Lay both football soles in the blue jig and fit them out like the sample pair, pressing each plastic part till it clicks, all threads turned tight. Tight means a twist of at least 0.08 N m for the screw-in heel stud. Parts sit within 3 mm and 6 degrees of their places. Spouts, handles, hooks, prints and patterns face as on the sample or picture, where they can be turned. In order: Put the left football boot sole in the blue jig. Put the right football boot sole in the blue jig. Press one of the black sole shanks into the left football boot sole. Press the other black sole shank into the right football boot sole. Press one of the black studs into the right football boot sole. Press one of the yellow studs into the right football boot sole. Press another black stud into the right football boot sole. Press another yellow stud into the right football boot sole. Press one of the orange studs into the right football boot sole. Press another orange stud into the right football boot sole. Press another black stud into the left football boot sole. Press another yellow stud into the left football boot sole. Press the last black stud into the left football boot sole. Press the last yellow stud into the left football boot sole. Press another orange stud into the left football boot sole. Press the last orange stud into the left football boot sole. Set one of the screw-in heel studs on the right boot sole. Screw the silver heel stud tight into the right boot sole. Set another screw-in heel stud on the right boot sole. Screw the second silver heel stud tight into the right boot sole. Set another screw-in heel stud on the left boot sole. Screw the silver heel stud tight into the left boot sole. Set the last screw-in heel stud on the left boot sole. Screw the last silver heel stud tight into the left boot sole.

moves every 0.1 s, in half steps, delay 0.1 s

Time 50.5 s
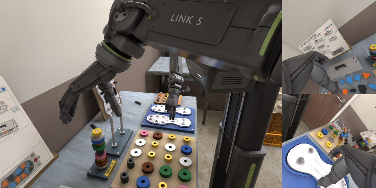C524 R542626464492600502473500404070t513498604i520580605m506580605r491534555l482533550e557526535 L475543328500600500600500503081t513510603i518411604m503410605r489410602l476412586e553510278

hold
hold
hold
R502496499 L503496501
R502484499e500486500 L503484501e500484500
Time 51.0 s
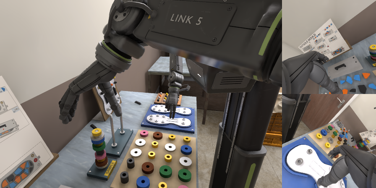C524 R542623464492600502473500404068t513499604i520580605m506580605r491534555l482533550e557525535 L475543328500600500600500503081t513510603i518411604m503410605r489410602l476412586e553510278

R502468499e500470500 L502466499e500468500
R502454499e500454500 L502452499e500454500
R503450501e500450500 L503448501e500448500
R503456501e500456500 L504456500e500454500
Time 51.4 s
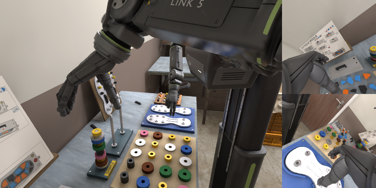C524 R542618464492600502473500404068t513499604i520580605m506580605r491534555l482533550e557521535 L475538328500600500600500503081t513510603i518411604m503410605r489410602l476412586e553507278

hold
hold
hold
hold
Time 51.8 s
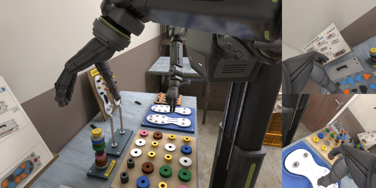C524 R542614464492600502473500404068t513499604i520580605m506580605r491534555l482533550e557515535 L475534328500600500600500503081t513510603i518411604m503410605r489410602l476412586e553501278

hold
B500499497
B500497488
B500494476
R501500502 B499491464
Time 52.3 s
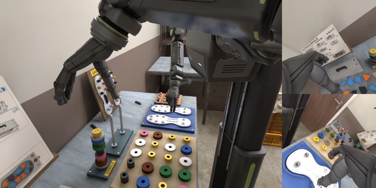C524 R543614466492600503471500404068t513499604i520580605m506580605r491534555l482533550e559515536 L473534331500600500600500501081t513510603i518411604m503410605r489410602l476412586e552501279

B498488453
R502500504 B498486444
B499484436
B498482430
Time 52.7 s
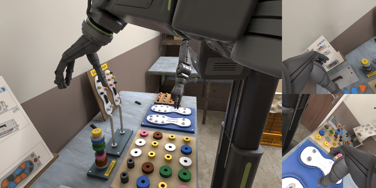C524 R553614476493600504457500410068t513499604i520580605m506580605r491534555l482533550e577515543 L464534353500600500599500486081t513510603i518411604m503410605r489410602l476412586e535501288

B498481425
L503498501 B497481423
B497481422
B497481424
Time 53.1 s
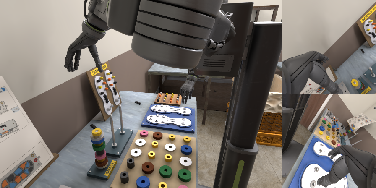C524 R568614487494600505440500420068t513499604i520580605m506580605r491534555l482533550e608515548 L456534385500600500594500467081t513510603i518411604m503410605r489410602l476412586e512501309

B498481427
B498483432
B498485439
B499487447
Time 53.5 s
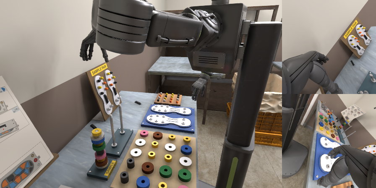C524 R589614497495600506423500437068t513499604i520580605m506580605r491534555l482533550e639515546 L456533424500600500584500445081t513510603i518411604m503410605r489410602l476412586e493501334

B499489457
B499492468
B500495480
hold
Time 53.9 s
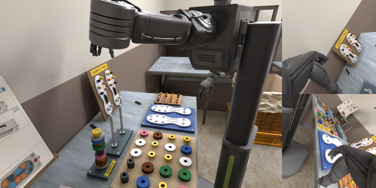C524 R600614499496600507416500446068t513499604i520580605m506580605r491534555l482533550e658515542 L460533443500600500577500436081t513510603i518411604m503410605r489410602l476412586e484501352

hold
hold
hold
hold
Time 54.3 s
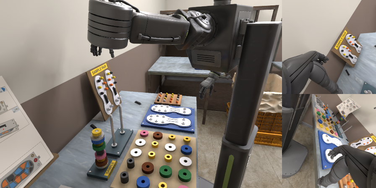C524 R600614499496600507415500447068t513499604i520580605m506580605r491534555l482533550e660515542 L459534444500600500576500435081t513510603i518411604m503410605r489410602l476412586e484501354

hold
hold
hold
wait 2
Rt500499500i500501500m499495499
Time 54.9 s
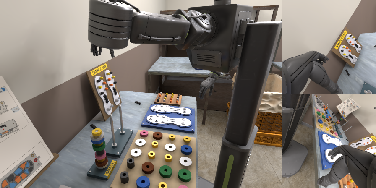C524 R600614499496600507415500447068t513499604i520580605m506580605r491534555l482533550e660515541 L459534444500600500576500435081t513510603i518411604m503410605r489410602l476412586e484501354

Rt500496500i497504500m499477493
Rt500493499i495507499m499461475
Rt500492499i494507498m500464462
Rt500494499m501480466
